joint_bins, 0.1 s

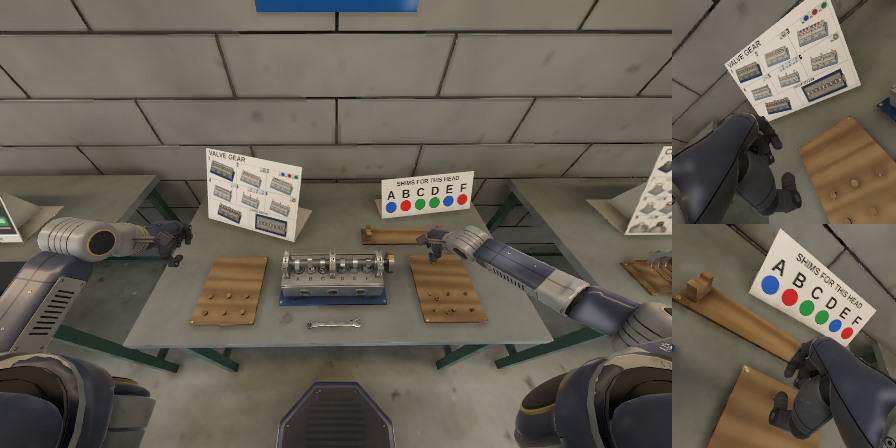R joints 64 68 -109 83 39 -42 50, 548 -323 92, 0 1 -100, 99 -11 0, 11, tips 17 29 106, 17 65 108, 7 43 74, -10 40 66, -21 39 60. L joints 93 63 -81 106 60 -68 9, 447 402 242, 0 0 -100, -100 -1 0, 20, tips 17 -22 106, 17 -72 108, 6 -43 74, -10 -40 66, -22 -39 60. Torso joints 683. Base. Head 0 49. Camera 111 0 742, 66 0 -75, 0 -100 0

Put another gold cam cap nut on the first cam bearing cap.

128 124 126 116 131 137 121 29 128 128 128 128 128 128 128 128 128 128 128 128 128 128 128 128 128 128 128 128 128 128 55 128 128 128 128 128 128 128 128 128 128 128 128 128 128 128 128 128 128 128 128 128
